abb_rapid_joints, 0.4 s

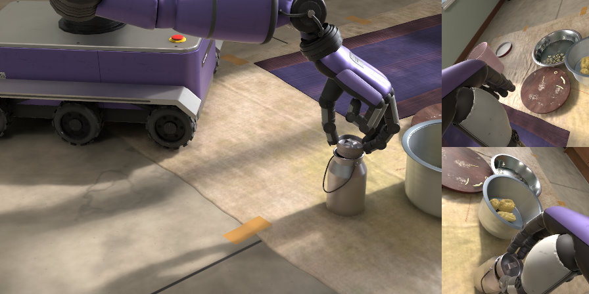R joints 27 38 -27 89 26 -53 25, 751 -487 191, -10 0 -100, 100 0 -10, 54, tips 27 42 217, 42 121 219, 11 123 219, -18 74 98, -39 74 89. L joints 55 7 -58 98 5 -93 58, 774 -34 445, 0 0 -100, -100 0 0, 168, tips 26 18 216, 37 -182 218, 7 -183 219, -22 -184 213, -49 -181 180. Torso joints 154. Camera 676 -2007 1014, -13 86 -49, 99 14 -3
T_ROB_R: MoveAbsJ [26.5,38.2,-26.9,89.0,25.8,-53.2,25.4], vmax, fine, tool0;
T_ROB_R: g_MoveTo 53.9;
T_ROB_R: Set_thumb [27.0,42.4,217.3];
T_ROB_R: Set_index [41.7,121.5,219.1];
T_ROB_R: Set_middle [11.1,123.5,218.8];
T_ROB_R: Set_ring [-17.7,74.0,98.1];
T_ROB_R: Set_little [-38.8,73.6,89.1];
T_ROB_L: MoveAbsJ [55.0,7.0,-58.0,98.4,4.9,-93.2,58.4], vmax, fine, tool0;
T_ROB_L: g_MoveTo 168.0;
T_ROB_L: Set_thumb [26.3,18.5,216.2];
T_ROB_L: Set_index [36.9,-182.3,218.3];
T_ROB_L: Set_middle [7.0,-182.9,219.3];
T_ROB_L: Set_ring [-21.9,-183.9,212.8];
T_ROB_L: Set_little [-49.0,-180.8,180.0];
Set_torso [154.2];

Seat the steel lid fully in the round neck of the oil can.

T_ROB_R: MoveAbsJ [21.9,38.1,-25.0,91.1,20.7,-46.9,27.9], vmax, fine, tool0;
T_ROB_R: g_MoveTo 38.9;
T_ROB_R: Set_thumb [29.7,77.2,207.9];
T_ROB_R: Set_index [39.1,103.5,215.0];
T_ROB_R: Set_middle [10.7,106.2,213.6];
T_ROB_R: Set_ring [-18.0,74.5,97.7];
T_ROB_R: Set_little [-37.9,72.8,89.2];
